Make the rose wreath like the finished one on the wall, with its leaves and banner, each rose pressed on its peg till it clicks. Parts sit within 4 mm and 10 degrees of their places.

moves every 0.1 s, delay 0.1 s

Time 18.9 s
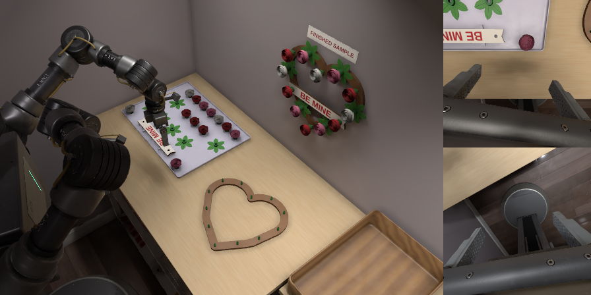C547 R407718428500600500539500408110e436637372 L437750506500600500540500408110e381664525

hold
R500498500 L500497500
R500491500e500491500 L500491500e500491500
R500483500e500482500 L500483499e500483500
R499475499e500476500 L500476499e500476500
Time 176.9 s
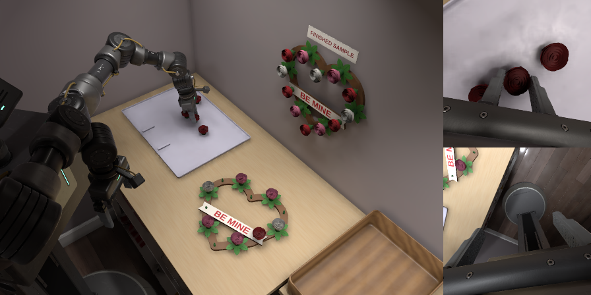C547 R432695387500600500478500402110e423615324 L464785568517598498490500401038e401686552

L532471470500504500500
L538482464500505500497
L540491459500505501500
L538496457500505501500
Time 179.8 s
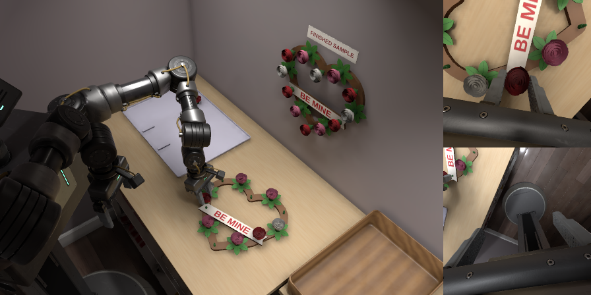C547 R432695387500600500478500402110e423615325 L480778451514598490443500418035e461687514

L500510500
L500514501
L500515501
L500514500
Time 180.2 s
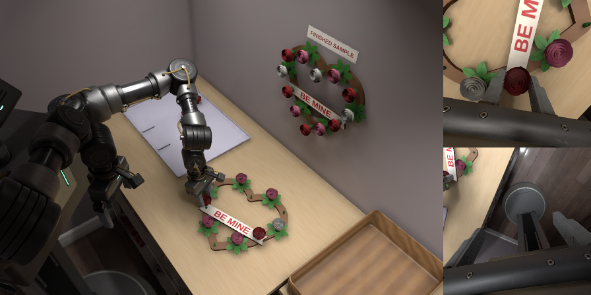C547 R432695387500600500478500402110e423615324 L480782451514599490443500418038e461689513

L500511500
L500509499
L500508500500500500495
L500508500
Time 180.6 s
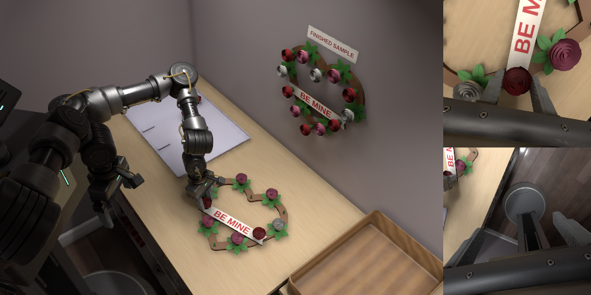C547 R432695387500600500478500402110e423615324 L480787451514598490443500418042e461693513

L500508500500500500505
L500508500
hold
L500508500500500501505
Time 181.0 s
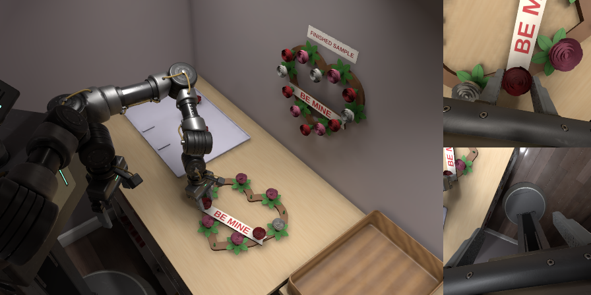C547 R431695387500600500478500402110e423615325 L480787451515598490443500418043e461693513

hold
hold
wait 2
L500503500
L500500500500500501510
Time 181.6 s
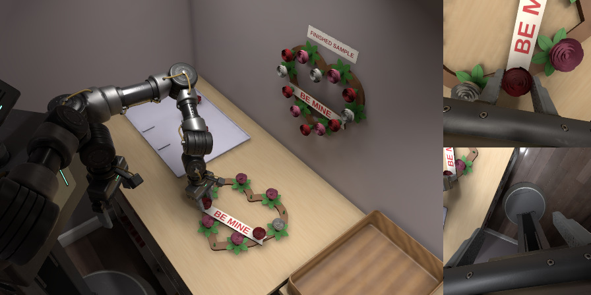C547 R431695387500600500478500402110e423615325 L480788451515598490443500418043e461694513

hold
hold
L499499500
L499496500
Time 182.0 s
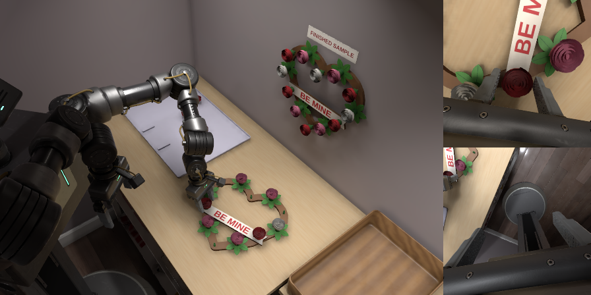C547 R432695387500600500478500402110e423615324 L480788451514599490443500418053e461694513

L501484501
L504473504500498499500
L514473515500491498500e494479512
L524481528499484498503
